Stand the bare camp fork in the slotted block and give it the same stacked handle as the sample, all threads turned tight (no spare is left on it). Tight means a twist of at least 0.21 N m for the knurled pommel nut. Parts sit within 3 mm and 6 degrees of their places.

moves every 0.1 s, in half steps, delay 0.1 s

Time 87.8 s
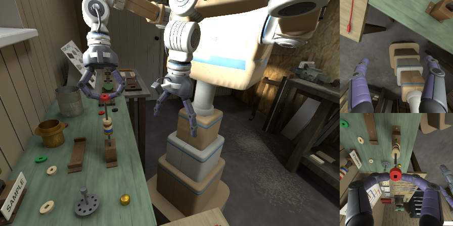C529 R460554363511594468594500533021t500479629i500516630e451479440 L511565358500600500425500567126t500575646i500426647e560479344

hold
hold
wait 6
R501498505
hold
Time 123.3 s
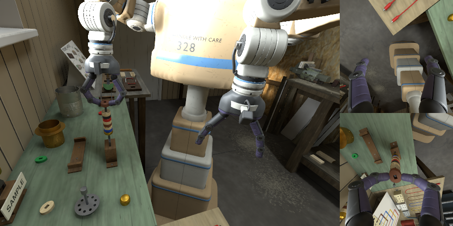C529 R459559364500600491600500499022t500479630i500517630e422468403 L546565333500600500403500525126t500575646i500426647e595479342

R502508501
R502520501
R502524501
R502522501
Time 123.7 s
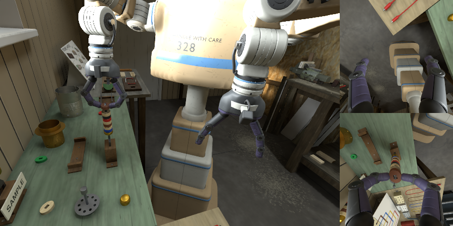C529 R459561364500600491600500499022t500479630i500517630e421470402 L546565333500600500403500525126t500575646i500426647e595479342

R502512501
hold
R502498504
hold
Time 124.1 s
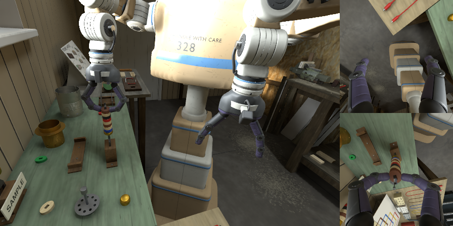C529 R459564364500600491600500499022t500479630i500517630e421472401 L545565333500600500403500525126t500575646i500426647e595479342

hold
Rt500504498i500494497
R502498501497500501500t500501499i500498499
Rt500499500i500501500
R503494502t500497500i500503500
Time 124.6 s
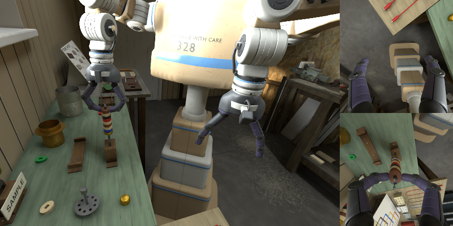C529 R459564364500600490600500499023t500478629i500517630e421472401 L546565333500600500403500525126t500575646i500426647e595479342

R503482502t500495501i500505500
R501466498500502500500t500489501i500513500
R491454483500506500500t500494501i500510500
R480458466496510500500
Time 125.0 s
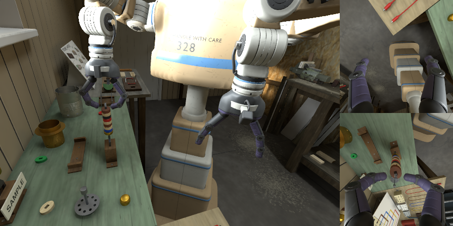C529 R459561364500599490600500498035t500472630i500523630e421470402 L545565333500600500403500525126t500575646i500426647e595479342

R471494446493510500500t500501499i500502500
R463530432490508501500e505524480
R460552429489508503500t500501500e510534471
R460556429489508503500
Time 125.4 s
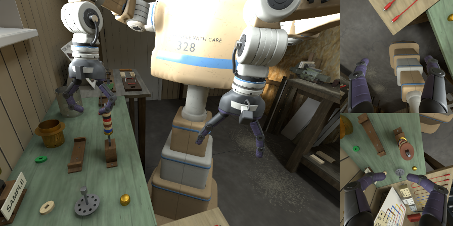C529 R452561351499599485600500491043t500469630i500529630e421471401 L545565333500600500403500525126t500575646i500426647e595479342

R461558431489508503500
R459558430489508503500
R461558431487508502500
R463564432487508502500
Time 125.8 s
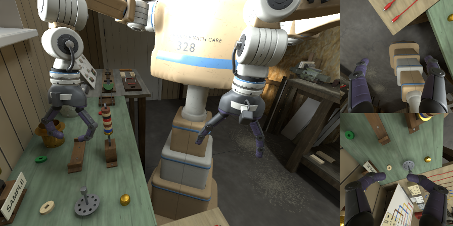C529 R443573335497598480599500485043t500470630i500529630e424480395 L545565333500600500403500525126t500575646i500426647e596479342

R464570438489508503500
R468576443489508503500
R475582451486508504500
R479586460488508505500
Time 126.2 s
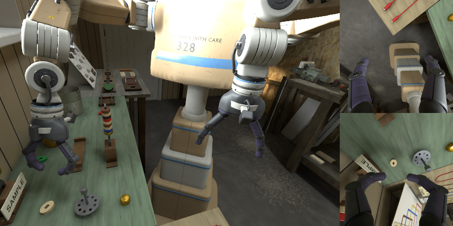C529 R435589322495596474598500479043t500470630i500529630e429492389 L545565333500600500403500525126t500575646i500426647e596479342

R485584470489508503500
R489574480492506502500
R493556489494504503500
R499534495495502501500
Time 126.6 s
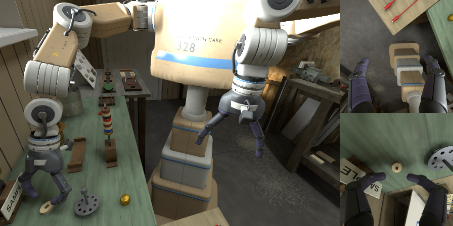C529 R431606316492595469597500475043t500470630i500529630e435507385 L545565333500600500403500525126t500575646i500426647e596479342

R503516499
hold
hold
hold
R502504504t500513500i500488501
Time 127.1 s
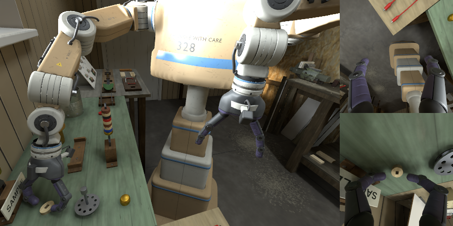C529 R431610315492594467597500474043t500470630i500529630e438512385 L546565333500600500403500525126t500575646i500426647e596479342

R505514503
R505514503t500511500i500488500
R505508503t500506499i500494499
Rt500495499i500497498
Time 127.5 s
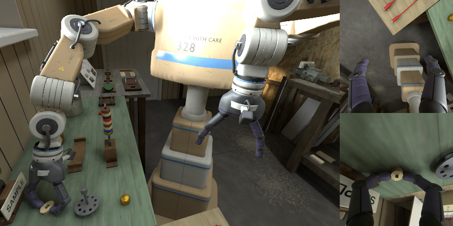C529 R432612314492594467597500474022t500481631i500520631e439514384 L546565333500600500403500525126t500575646i500426647e596479342

R501504505t500496498i500494497
Rt500500498i500491496
Rt500502499i500493498
Rt500505499i500492498
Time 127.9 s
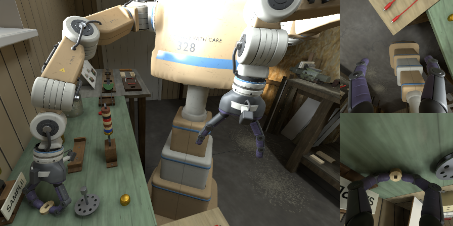C529 R432613314492594467597500474022t500479628i500517629e440515384 L546565333500600500403500525126t500575646i500426647e595479342

hold
Rt500505499
Rt500505499
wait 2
R501482505
R501462505
R502432504
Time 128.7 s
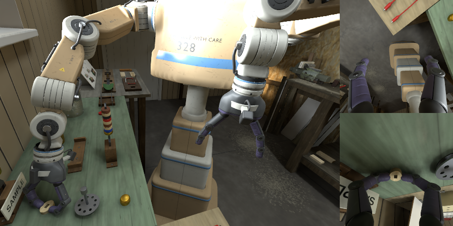C529 R432612315491594467597500474021t500479629i500517630e439514384 L546565333500600500403500525126t500575646i500426647e596479342

R501408505
R502396504
R502390504
R503386502
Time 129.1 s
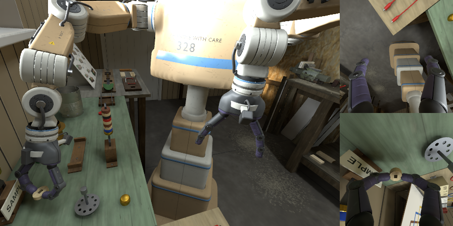C529 R432595315491594466597500474021t500479629i500517630e432501386 L545565333500600500403500525126t500575646i500426647e596479342

R502388504e496428507
R502388504
R501388503
R503394502
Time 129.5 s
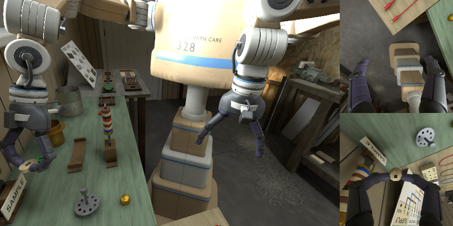C529 R432572315491594466597500474021t500479629i500517630e429486389 L545565333500600500403500525126t500575646i500426647e596479342

R503402502
R502420504
R502444504
R503470502
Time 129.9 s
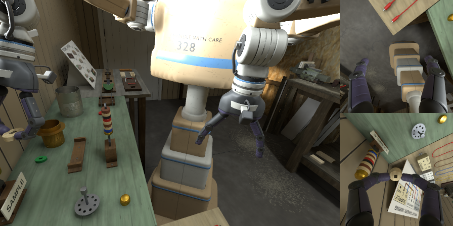C529 R432552315491594467597500474021t500479629i500517630e430476391 L546565333500600500403500525126t500575646i500426647e595479342

hold
hold
hold
B500501499
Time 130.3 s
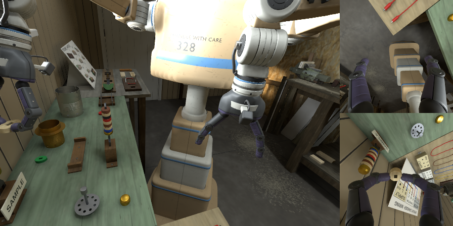C529 R432549315491594467597500474021t500479629i500517630e431474391 L545565333500600500403500525126t500575646i500426647e595479342

B504507494
B510519485
B517533475
B522543467
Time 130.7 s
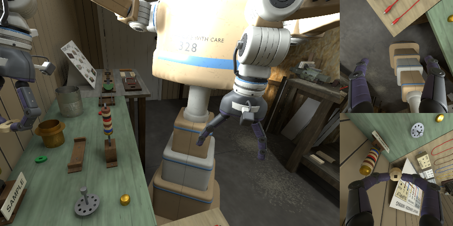C529 R432549315491594467596499471021t500479629i500517630e433474391 L546565329500600500404500528126t500575646i500426647e597479338

B526549461
B527551460
B526549462
B522541467
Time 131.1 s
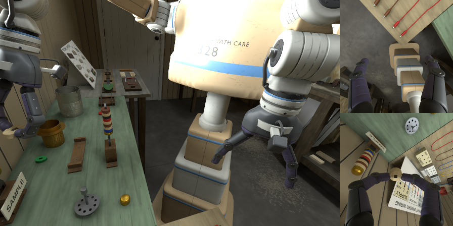C529 R437549311487594469592500462021t500479629i500517630e446474387 L552565314500600500407500537126t500575646i500426647e602479317

B517532475
B509518486
hold
hold
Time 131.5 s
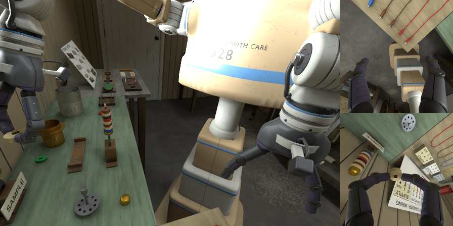C529 R439549309485594470589500455021t500479629i500517630e453474385 L554565303500600501410500544126t500575646i500426647e605479303

hold
hold
hold
hold
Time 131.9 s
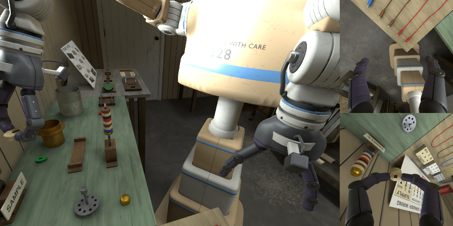C529 R439549309485594469589500455021t500479629i500517630e453474384 L554565304500600500410500544126t500575646i500426647e605479303

hold
hold
R502496504
hold
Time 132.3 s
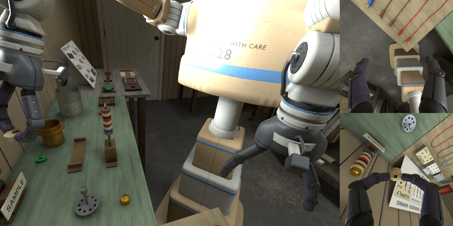C529 R439549309485594469589500455021t500479629i500517630e453474384 L554565304500600500410500544126t500575646i500426647e605479303

R504496505
R509496517500494500500
R515496534500486500500
R523498557500476500500
R529500574500470500500
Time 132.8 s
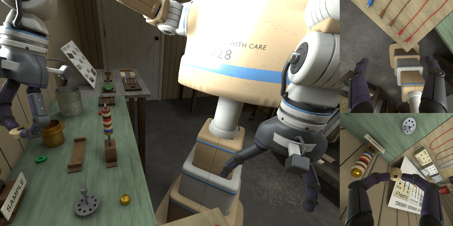C529 R440549312486594469591500459021t500479629i500517630e450473388 L554565304500600500410500544126t500575646i500426647e604479303

R533500583500466500500
R534500586501464498500
R535500587501462498500
R536500585503464499500e475504571
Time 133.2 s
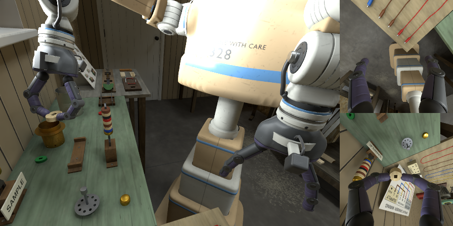C529 R446549329493594466598500482021t500479629i500517630e441473405 L554565304500600500410500544126t500575646i500426647e605479303

R536500585503464499500e481504570
R535500584501464498500
R534500586501464498500
R533502583503464499500
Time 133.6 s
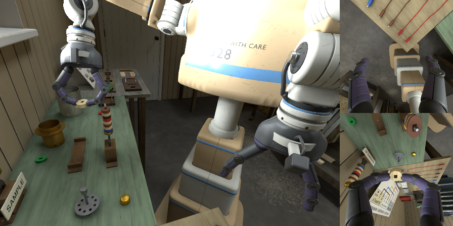C529 R453550346502594465600500508021t500479629i500517630e436475422 L554565304500600500410500544126t500575646i500426647e605479303

R532508573503468499500
R526514559503474499500
R517516535501484498500
R507516516
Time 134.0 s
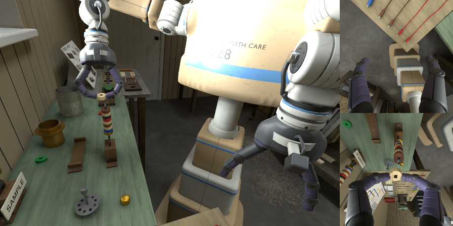C529 R459552362510594467595500530021t500479629i500517630e434481435 L554565304500600500410500544126t500575646i500426647e605479303

R502510504502498501500
hold
hold
hold
